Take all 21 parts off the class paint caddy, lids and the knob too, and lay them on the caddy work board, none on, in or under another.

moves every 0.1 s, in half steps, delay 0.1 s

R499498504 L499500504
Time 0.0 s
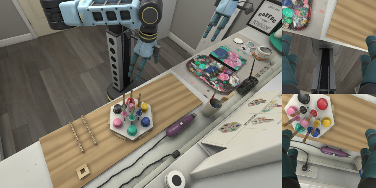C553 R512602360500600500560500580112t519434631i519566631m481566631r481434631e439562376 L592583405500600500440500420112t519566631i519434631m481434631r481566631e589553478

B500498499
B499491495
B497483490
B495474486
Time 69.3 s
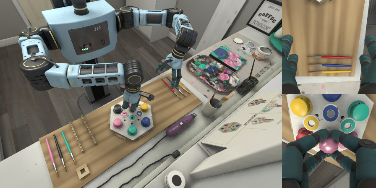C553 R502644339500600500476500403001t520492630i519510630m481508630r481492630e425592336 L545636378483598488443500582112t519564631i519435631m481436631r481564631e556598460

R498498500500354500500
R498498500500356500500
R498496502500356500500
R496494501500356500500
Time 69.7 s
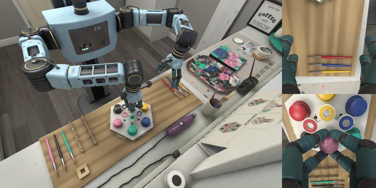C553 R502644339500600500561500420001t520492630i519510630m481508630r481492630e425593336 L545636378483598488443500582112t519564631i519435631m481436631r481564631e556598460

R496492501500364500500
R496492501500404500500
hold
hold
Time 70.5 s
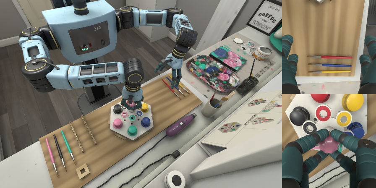C553 R502643339500600500599500484001t520492630i519510630m481508630r481492630e425594336 L545636378483598488443500582112t519564631i519435631m481436631r481564631e556598460

R492470499500508500500 L491500494
R481472490500530500500 L484500489500500498500
R467488482500554500500 L481502484503500496500
R456502472500574498500e461496479 L477502482
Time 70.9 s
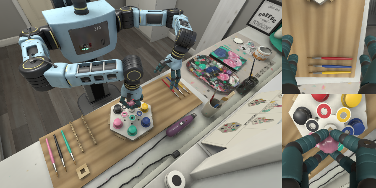C553 R500639338500600500596500473001t520492630i519510630m481508630r481492630e424593336 L544636377483598488443500582112t519564631i519435631m481436631r481564631e556598459

R453510469500582498500e457498478 L475502479503500496500
R451512469500586500500e457500480 L471502478
R451512471500586500500e457500482 L466504473503498496500
R451512471500586500500 L451508458503498494500
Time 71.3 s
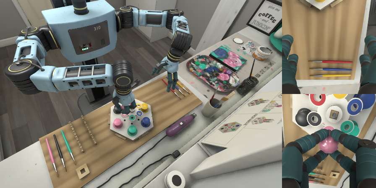C553 R492641332500600500572500430001t520492630i519510630m481508630r481492630e417592332 L540637373485598490443500582112t519564631i519435631m481436631r481564631e556598454

R451512469500586500500 L434512441503500492500
R451512469502586500500 L416514428506500491500
R451514469502586500500 L407516420506500489500e463488393
R453524469500586500500 L403518417506500489500e450486385
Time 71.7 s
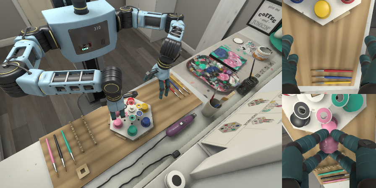C553 R484643327500600500527500404001t520492630i519510630m481508630r481492630e408593329 L528639363490599494443499582112t519564631i519435631m481436631r481564631e553597442

R453536469500586500500 L402518415506500489500e439490387
R455552469500586502500 L401518417506500489500e427494387
R455570467500584502500 L405520420504500491500e421500396
R455580467500584502500 L419530430504500491500e424504415
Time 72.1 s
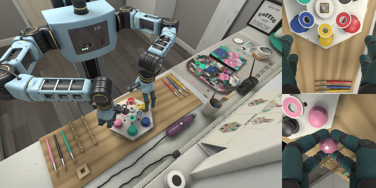C553 R476650321500600500474500403001t520492630i519510630m481508630r481492630e400595327 L511642348496600499443499582112t519564631i519435631m481436631r481564631e543595422

R455584467500584500500 L436540448
R462580473498574500500 L461552470501500496500
R469574480498560500500 L484556489
R481560490498538500500 L498540498
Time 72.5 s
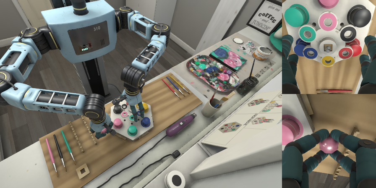C553 R468665315500600500432500427001t520492630i519510630m481508630r481492630e394601326 L501650339500600501443499582112t519564631i519435631m481436631r481564631e532596409

R491544496 L502522502
R498524500500506500500
R498510502
hold
